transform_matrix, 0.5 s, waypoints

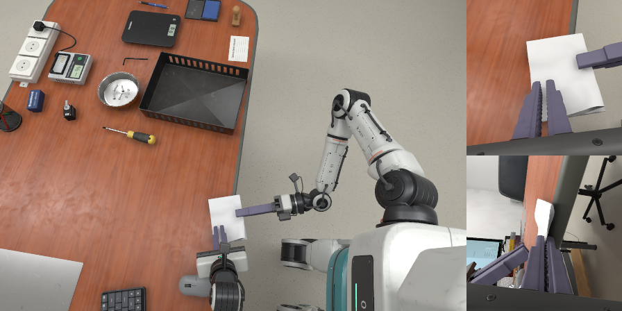R 390 -208 746, 95 27 -17, -17 -5 -98, 2. L 445 -141 771, 18 -62 -76, -96 -28 0, 8. Camera 396 -53 1683, 4 -35 -94, -99 -14 1
right matrix: 0.275 -0.166 0.947 0.390 -0.961 -0.047 0.271 -0.208 0.000 -0.985 -0.173 0.746; gripper: 0.002
left matrix: 0.210 -0.961 0.183 0.445 -0.734 -0.278 -0.619 -0.141 0.645 -0.004 -0.764 0.771; gripper: 0.008

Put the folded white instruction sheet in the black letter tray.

right matrix: 0.276 -0.167 0.947 0.398 -0.961 -0.049 0.271 -0.212 0.001 -0.985 -0.173 0.772; gripper: 0.000
left matrix: 0.210 -0.961 0.181 0.459 -0.735 -0.277 -0.619 -0.069 0.645 -0.003 -0.765 0.838; gripper: 0.009
